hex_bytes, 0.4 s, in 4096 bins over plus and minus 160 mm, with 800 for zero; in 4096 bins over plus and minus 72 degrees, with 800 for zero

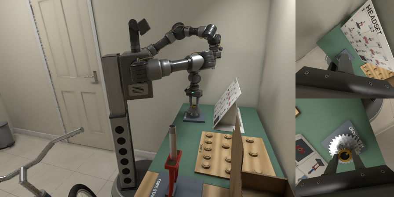R 313 516 1232, 0 100 0, -77 0 64, 42. L 488 266 1348, 0 100 0, 35 0 -94, 0. Base. Camera 1390, -3 33 94, 100 8 0

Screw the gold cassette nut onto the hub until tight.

8008008008008008047C1800800800800800800FFF800800800
